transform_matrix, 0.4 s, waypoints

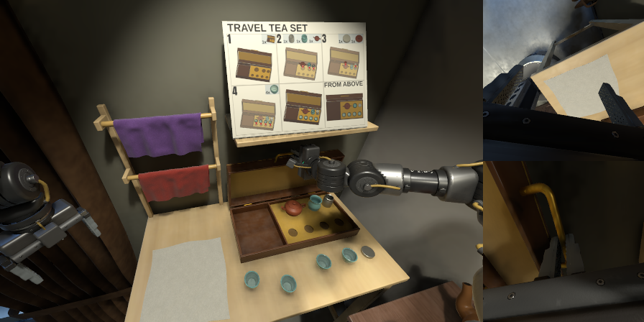R 649 -363 303, 97 -2 -25, 25 -1 97, 9. L 448 318 262, 0 0 -100, 75 -66 0, 110. Base. Head -14 35. Camera 136 -21 680, 79 -20 -58, -25 -97 0
right matrix: 0.025 0.253 0.967 0.649 1.000 -0.013 -0.023 -0.363 0.007 0.967 -0.253 0.303; gripper: 0.009
left matrix: 0.659 0.752 0.000 0.448 0.752 -0.659 0.002 0.318 0.001 -0.001 -1.000 0.262; gripper: 0.110
base: 0.000 0.000 0.000
head: -0.249 0.619

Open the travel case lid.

right matrix: 0.020 0.199 0.980 0.683 1.000 -0.006 -0.020 -0.364 0.002 0.980 -0.199 0.301; gripper: 0.008
left matrix: 0.660 0.752 0.000 0.448 0.752 -0.660 0.005 0.317 0.004 -0.003 -1.000 0.262
